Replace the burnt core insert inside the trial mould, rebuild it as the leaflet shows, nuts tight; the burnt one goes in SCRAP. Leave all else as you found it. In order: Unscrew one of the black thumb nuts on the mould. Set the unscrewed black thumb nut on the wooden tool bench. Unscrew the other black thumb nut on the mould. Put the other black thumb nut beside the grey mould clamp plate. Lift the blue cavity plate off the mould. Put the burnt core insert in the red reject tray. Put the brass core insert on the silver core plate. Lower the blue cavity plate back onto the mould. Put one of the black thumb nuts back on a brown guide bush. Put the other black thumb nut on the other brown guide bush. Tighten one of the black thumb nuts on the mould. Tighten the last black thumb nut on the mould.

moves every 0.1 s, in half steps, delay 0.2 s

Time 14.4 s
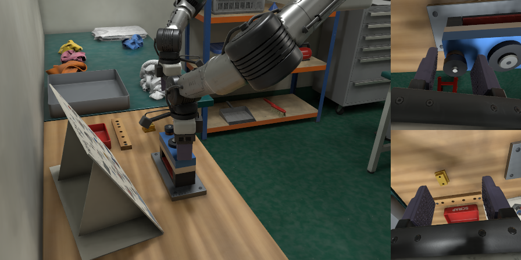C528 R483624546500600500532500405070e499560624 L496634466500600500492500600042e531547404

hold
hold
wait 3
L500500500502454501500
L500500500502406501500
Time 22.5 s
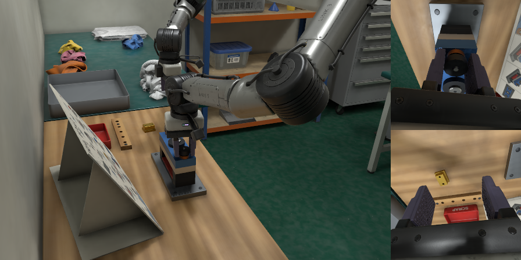C528 R483624546500600500532500405070e499560624 L497634466500600500407500463031e548566406

L500500500500384500500
L500500500499386502500
L500500500499386502500e532534526
L499500502500384500500
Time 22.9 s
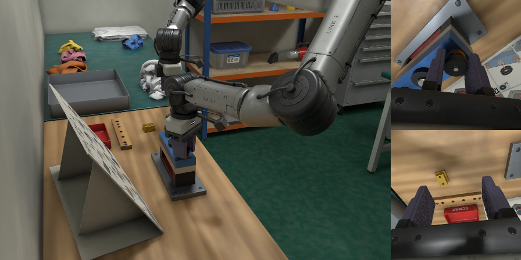C528 R483624546500600500532500405070e499560624 L497634466500600500465500406031e555575410

L499500502500384500500
L499500502500384500500
L499500502500386500500
L499500502500386500500e530532544
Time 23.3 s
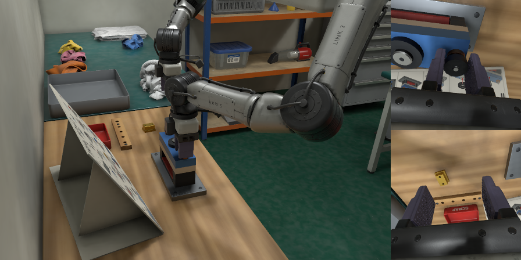C528 R483624546500600500532500405070e499560624 L497634466500600500546500411031e562582417

L499500502500386500500
L499500502500384500500
L499500502500384500500
L499500502500384500500e526526561
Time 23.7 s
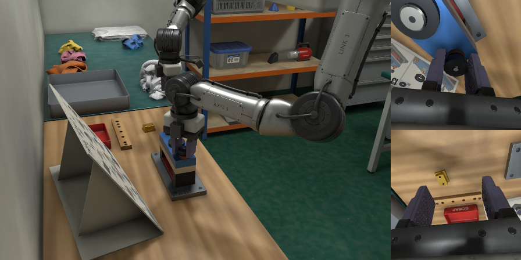C528 R483624546500600500532500405070e499560624 L497634466500600500597500474031e569589428

L499500502500384500500
L499500502500388500500
L499500502500408500500
L499500502500432500510
